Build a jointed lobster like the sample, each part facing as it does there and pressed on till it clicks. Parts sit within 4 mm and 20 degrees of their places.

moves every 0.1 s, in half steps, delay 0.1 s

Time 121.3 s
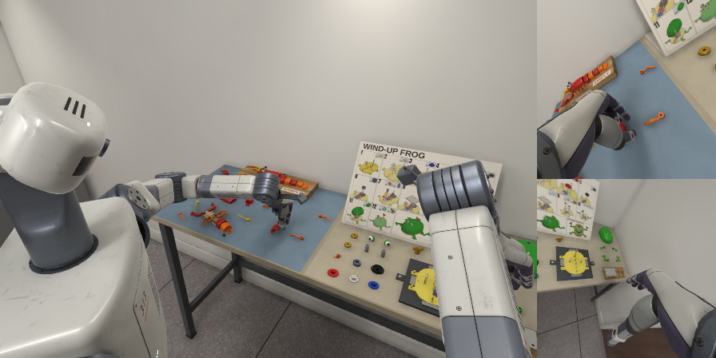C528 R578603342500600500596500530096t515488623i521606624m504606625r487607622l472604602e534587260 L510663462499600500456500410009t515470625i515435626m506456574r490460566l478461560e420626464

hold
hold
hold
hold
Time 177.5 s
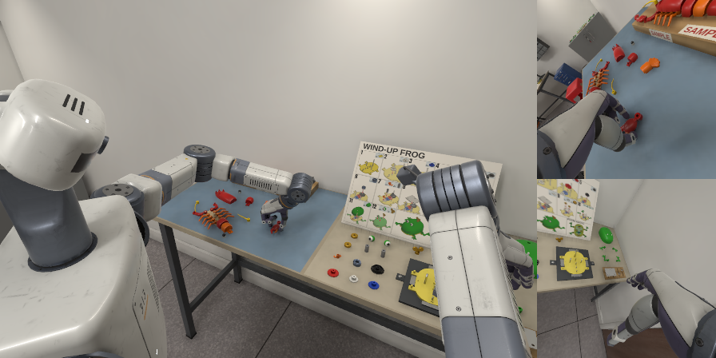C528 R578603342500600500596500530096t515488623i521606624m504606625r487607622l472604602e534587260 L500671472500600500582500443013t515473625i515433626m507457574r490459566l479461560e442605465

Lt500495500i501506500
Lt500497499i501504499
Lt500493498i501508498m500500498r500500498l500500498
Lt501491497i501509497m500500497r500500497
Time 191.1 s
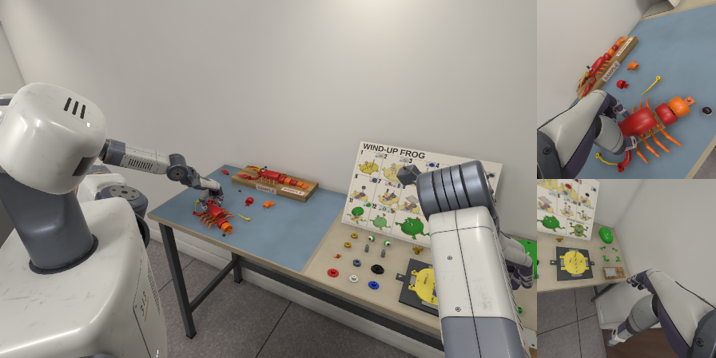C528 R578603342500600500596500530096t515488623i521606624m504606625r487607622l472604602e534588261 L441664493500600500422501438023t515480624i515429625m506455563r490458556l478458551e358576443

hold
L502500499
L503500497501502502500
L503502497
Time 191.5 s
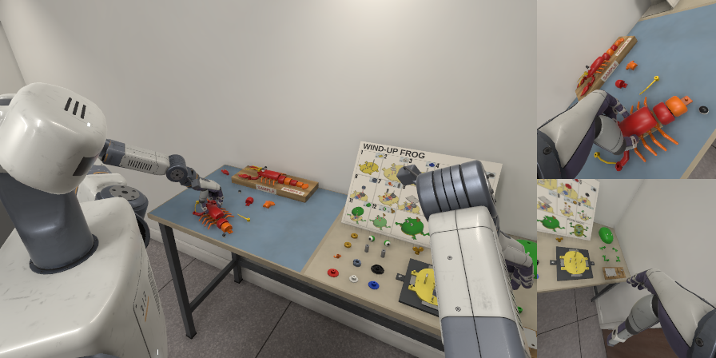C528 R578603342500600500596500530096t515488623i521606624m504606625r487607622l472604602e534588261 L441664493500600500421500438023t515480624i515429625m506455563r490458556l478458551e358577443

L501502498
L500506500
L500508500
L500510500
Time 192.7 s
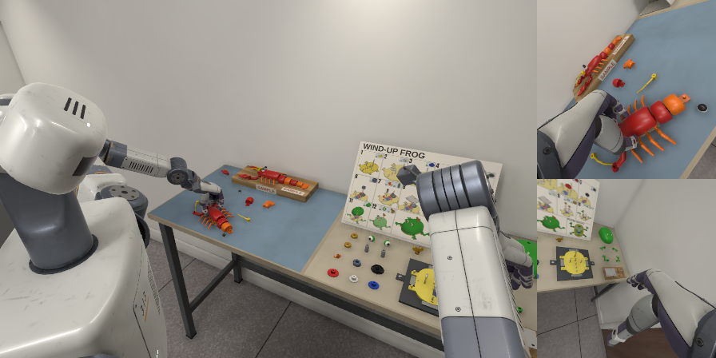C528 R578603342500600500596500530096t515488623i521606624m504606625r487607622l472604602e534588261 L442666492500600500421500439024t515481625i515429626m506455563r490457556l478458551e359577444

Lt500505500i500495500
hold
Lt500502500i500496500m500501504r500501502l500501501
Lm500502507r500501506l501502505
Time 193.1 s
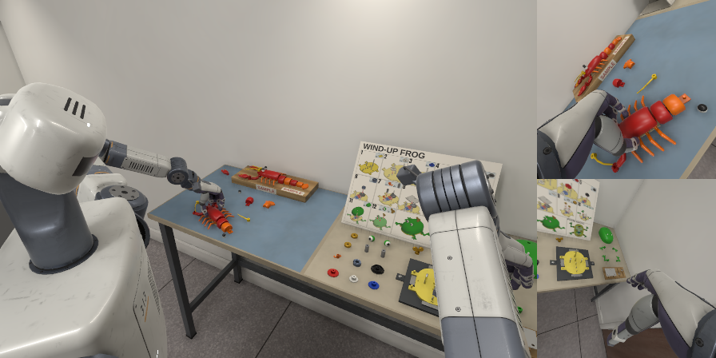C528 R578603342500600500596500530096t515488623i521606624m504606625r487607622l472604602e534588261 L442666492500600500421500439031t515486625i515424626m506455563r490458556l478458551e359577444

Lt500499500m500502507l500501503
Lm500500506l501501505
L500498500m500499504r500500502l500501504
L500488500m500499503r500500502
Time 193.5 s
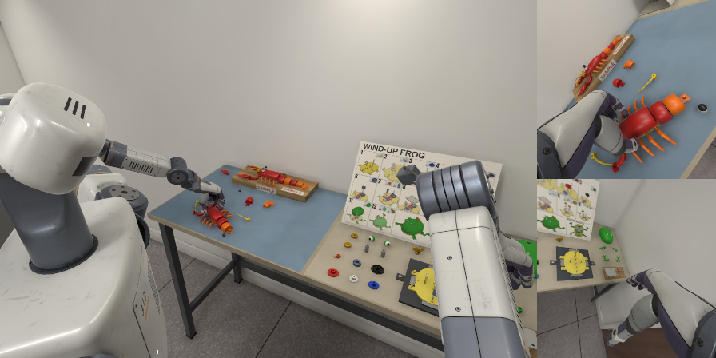C528 R578603342500600500596500530096t515488623i521606624m504606625r487607622l472604602e534588261 L442666492500600500421500439030t515485625i515422626m506457572r490460562l479460557e359577444

L500476500m500500502r500500502l500501502
L499468498r500500502
L497466497498500499500r500500502l501500501
L488478489492500494500
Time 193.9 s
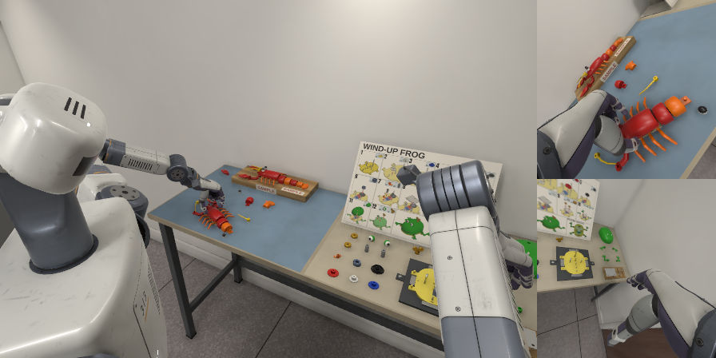C528 R578603342500600500596500530096t515488623i521606624m504606625r487607622l472604602e534588261 L441661492500600500421500438030t515485625i515422626m506457574r490460565l479461559e358575442

L475490480486500489500
L467500474483500486500
L469500473483500484500
L480500481486500489500
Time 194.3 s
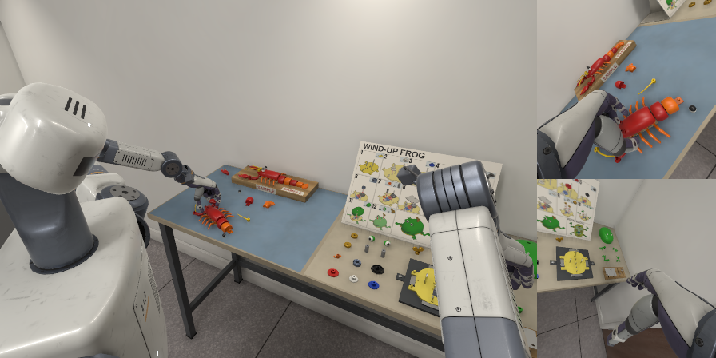C528 R578603342500600500596500530096t515488623i521606624m504606625r487607622l472604602e534588261 L437660488507599491421500439030t515485625i515422626m506457574r490460566l479461560e353575437

hold
hold
hold
hold
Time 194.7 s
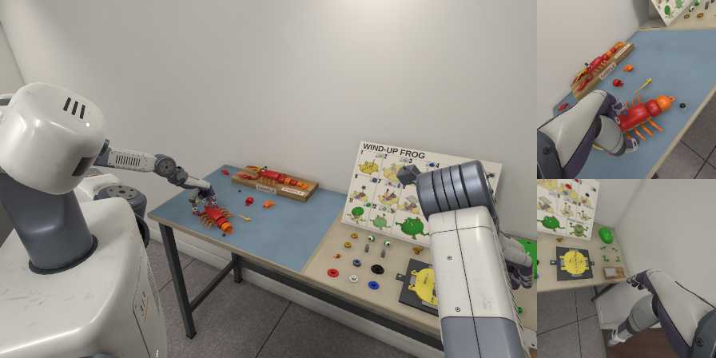C528 R578603342500600500596500530096t515488623i521606624m504606625r487607622l472604602e534588261 L436660486510599487421500439030t515485625i515422626m506457574r490460566l479461560e351577435

L500506500
L500512500502500499500
L500520500
L500520500
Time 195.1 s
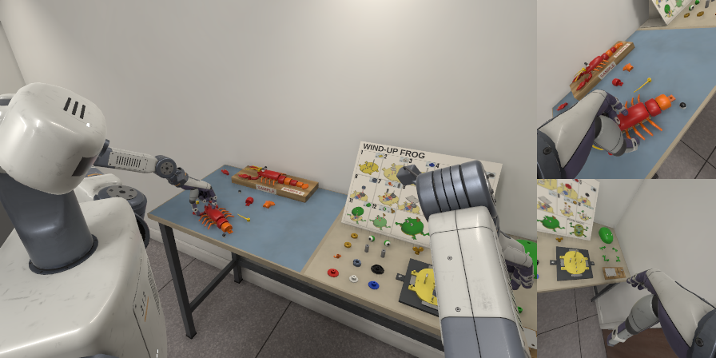C528 R578603342500600500596500530096t515488623i521606624m504606625r487607622l472604602e534588261 L436662486510599488421500439030t515485625i515422626m506457574r490460566l479461560e352577436

L500514500
hold
hold
hold
L498502501i500498500
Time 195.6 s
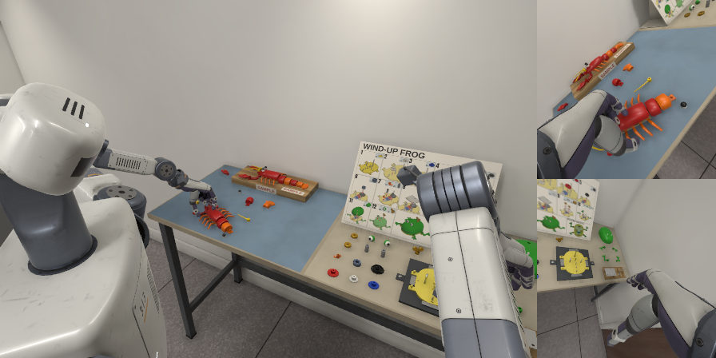C528 R578603341500600500596500530096t515488623i521606624m504606625r487607622l472604602e534588260 L436662486511599489421502438030t515485625i515423625m506457574r490460566l479461560e352578436

L498490499
L500480500
L500472500498498501500t500494500i500505500
L496478507498482499500t500488500i500512500
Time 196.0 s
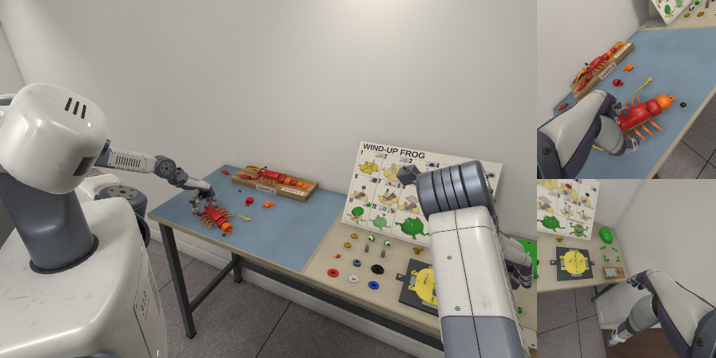C528 R578603342500600500596500530096t515488623i521606624m504606625r487607622l472604602e534588261 L436659487510599488421501438029t515484625i515422625m506457574r490460566l479461560e351577435

L488488516498464499500t500492500i500509500e512456499
L485496521497448497500t500495499i500504499e515456500
L484498523497442497500t500497500i500503500e503486497
L482498524496436495500t500498499i500503499e487522491
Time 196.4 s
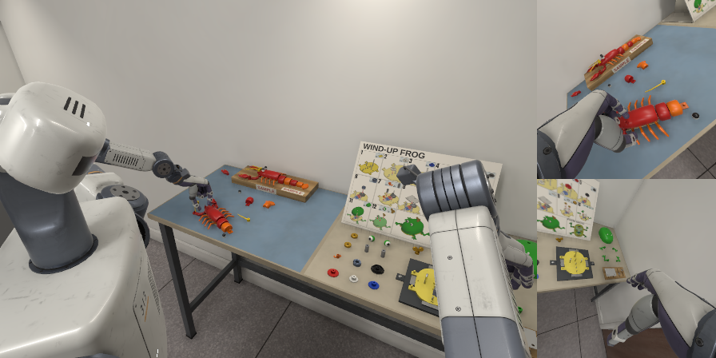C528 R578603342500600500596500530096t515488623i521606624m504606625r487607622l472604602e534588260 L433658490514598490442500419016t515475624i515431625m506457574r490460566l479461560e353570434

L478498531498424494500t500494499i500507499m500500498r500500498l500500498e476556490
L475498536498414492500t500501500i500499500m500500501r500500501l500500501e477572494
L476498538500408492500t500497500i500502500m500499500r499500500l500500499
L476500538500406492500t500502501i500498501m500500501r500500501l500500501
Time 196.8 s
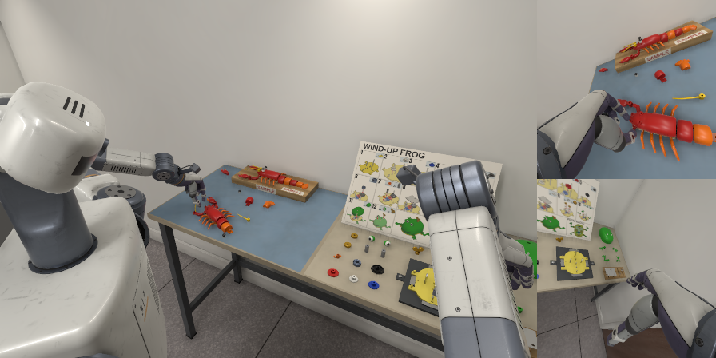C528 R578603342500600500596500530096t515488623i521606624m504606625r487607622l472604602e534588260 L429657497523597499498500400011t515472624i515434625m506456574r490460566l479461559e349581433

L477500536502406493500t500497499i500504499m500500499r500500499l500500499
L477500536502406493500t499500500i500499500m500500501r500500501l500500501
L477502536504406493500t500501500e540536553
L477504536505406494500r500500501
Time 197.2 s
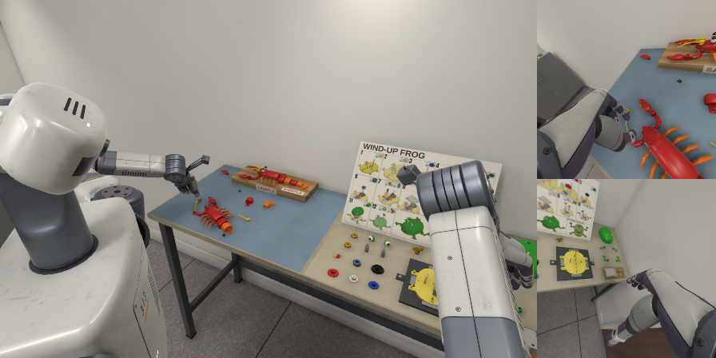C528 R578603342500600500596500530096t515488623i521606624m504606625r487607622l472604602e534588261 L425657504524596514549500413011t515471624i516434625m506457574r490460566l479461560e353588440

L479508535505408494500
L481512535505410496500
L482518532503418497500
L487522527504432499500
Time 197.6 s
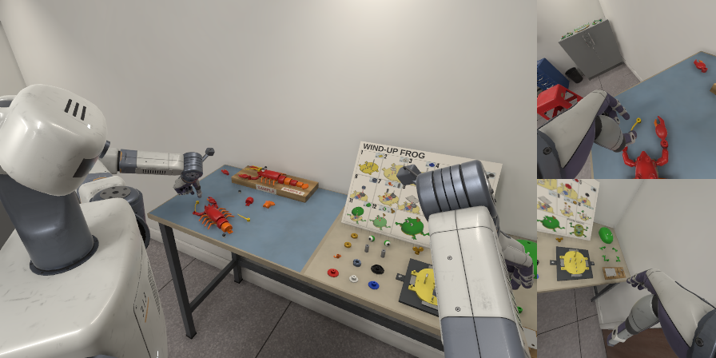C528 R578603342500600500596500530096t515488623i521606624m504606625r487607622l472604602e534588261 L421659511515595529589500454012t515472624i516433625m506456575r490460566l479461560e364593451

L489528520504448499500
L491530513502464499500
L495522506502480499500
hold
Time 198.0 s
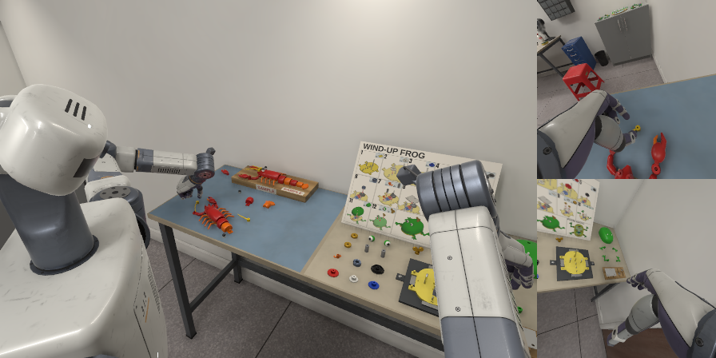C528 R578603342500600500596500530096t515488623i521606624m504606625r487607622l472604602e534588261 L419664514507594534598500479012t515473624i516433625m506456575r490460566l479461560e372594456

L500502500
hold
hold
L502508506498500501500
L502518514
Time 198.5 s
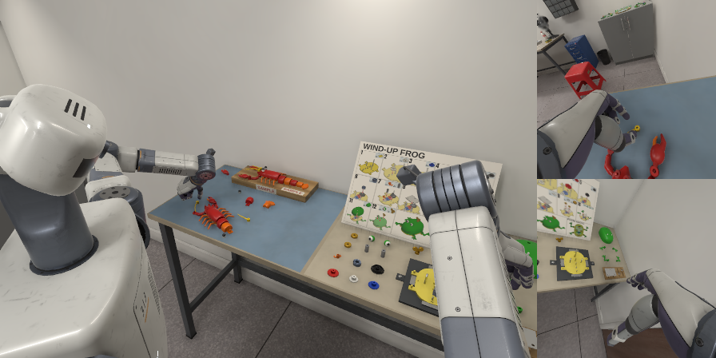C528 R578603342500600500596500530096t515488623i521606624m504606625r487607622l472604602e534588261 L419664515507594534598500480012t515473624i516433625m506456575r490460566l479461560e372594456

L503526516
L502528514
L500526508
L501520504
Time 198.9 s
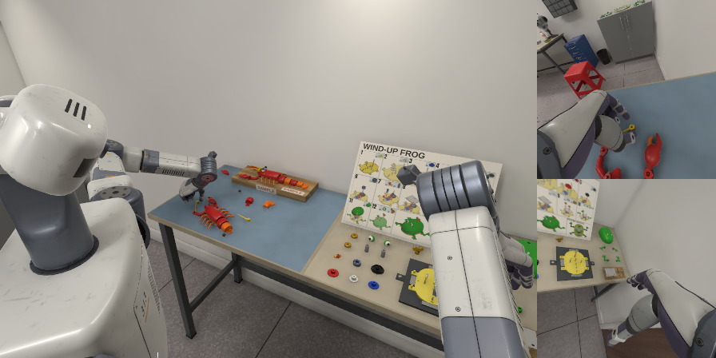C528 R578603342500600500596500530096t515488623i521606624m504606625r487607622l472604602e534588261 L419669517507594533598500480012t515473624i516433625m506456575r490460566l479461560e375594458

L500512500
L499506498
hold
Lt500498500
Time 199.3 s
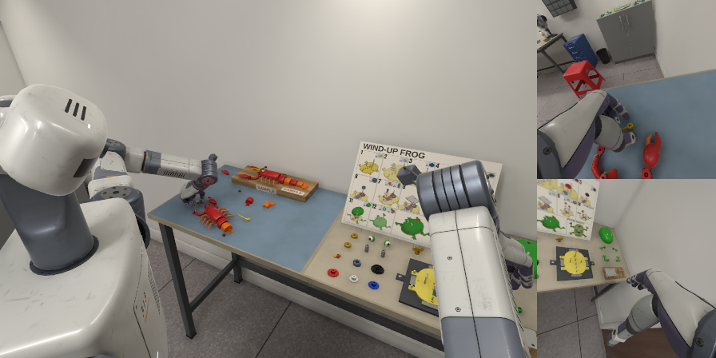C528 R578603342500600500596500530096t515488623i521606624m504606625r487607622l472604602e534588261 L419671517507594533598500480012t515472624i516433625m506456575r490460566l479461560e376594459

Lt500496500i500502500
hold
Lt500496500i500503500
Lt500497500
Lt500497500i500503500
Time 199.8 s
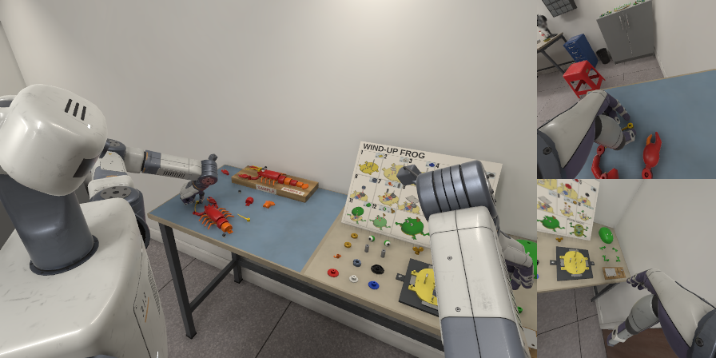C528 R578603342500600500596500530096t515488623i521606624m504606625r487607622l472604602e534588261 L419671517507594533598500480007t515468624i516436625m506456575r490460566l479461560e376594459

Lt500497500
Lt500497500i500503500
Lt500497500i500503500
Lt500497500
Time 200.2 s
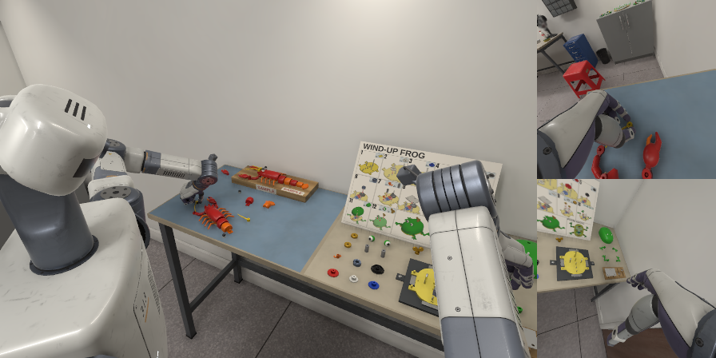C528 R578603342500600500596500530096t515488623i521606624m504606625r487607622l472604602e534588261 L419671517507594533598500480002t516465624i516438625m506456575r490460566l479461560e376594459

Lt500499500
Lt500497499i500503499m500500499r500500499l500500499
Lm500500497r500500497l501500497
L500496500t500496499i501504499
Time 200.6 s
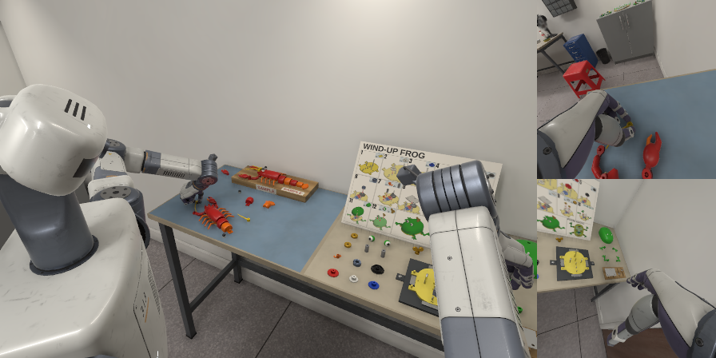C528 R578603342500600500596500530096t515488623i521606624m504606625r487607622l472604602e534588261 L419671517507594533598500480001t516464624i516440625m507456573r490460565l479461559e376594459

L500490500m500500497r500500497l501500497
L500482500m500500497r500500497
L500478500i500503499m500500497r500499498l500499498
L500482500r500499498
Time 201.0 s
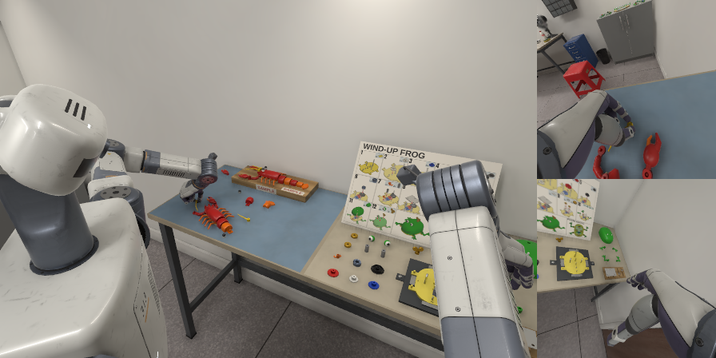C528 R578603342500600500596500530096t515488623i521606624m504606625r487607622l472604602e534588261 L419668517507594533598500480000t516463624i516440625m507456570r490460562l479461556e375594458

hold
hold
hold
L492498500500518500500e475502486
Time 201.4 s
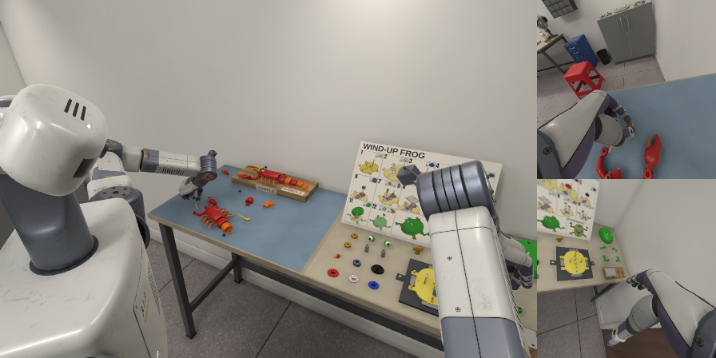C528 R578603342500600500596500530096t515488623i521606624m504606625r487607622l472604602e534588261 L419667517507594533598500480000t516463624i516440625m507456569r490459561l479460555e374594458

L484496501499536498500e454498470
L473496500499558498500e426490446
L468496499499572498500e418482434
L465498500500582500500e418478426
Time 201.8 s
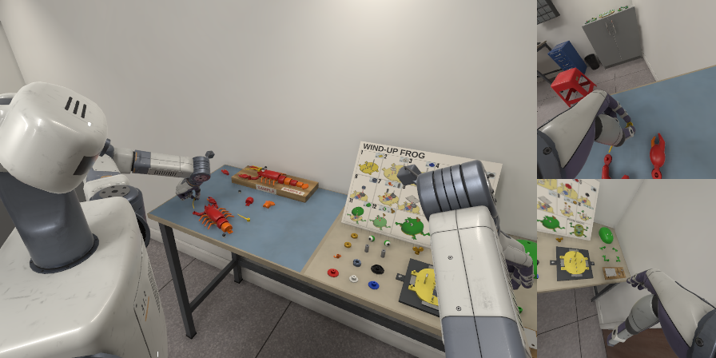C528 R578603342500600500596500530096t515488623i521606624m504606625r487607622l472604602e534588261 L416667517516594530590499456000t516463624i516440625m507456569r490459561l479460555e363593450

L463496500499586498500e423472420
L463500500498586499500e434468423
L463502500498586499500
L465504502498586499500
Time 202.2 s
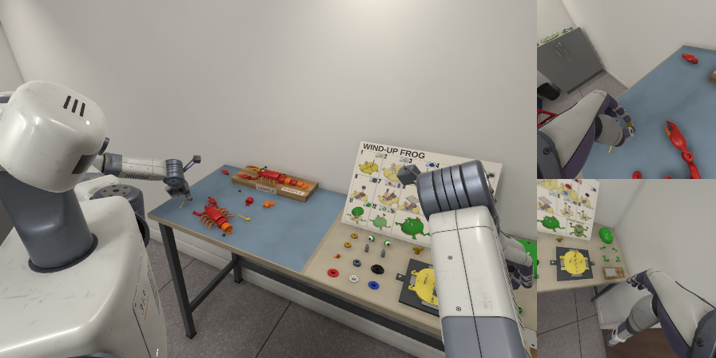C528 R578603341500600500596500530096t515488623i521606624m504606625r487607622l472604602e534588260 L410666517529594516553498415000t516463624i516440625m507456569r490459561l479460555e351587437

L468502503499582498500
L474502503501562498500
L484502503501540498500
L493504498498528499500e547434532
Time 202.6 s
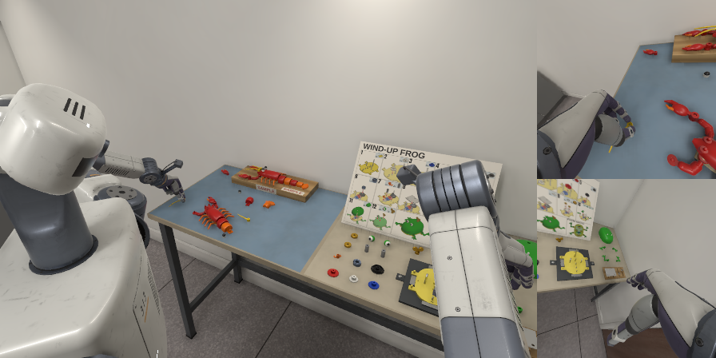C528 R578603342500600500596500530096t515488623i521606624m504606625r487607622l472604602e534588261 L405667516534594500506497400000t516463624i516440625m507456569r490459561l479460555e353574436

L489502505500522500500e539454528
L486500508502520501500e493510498
L487504506502522501500
L489510499499528498500
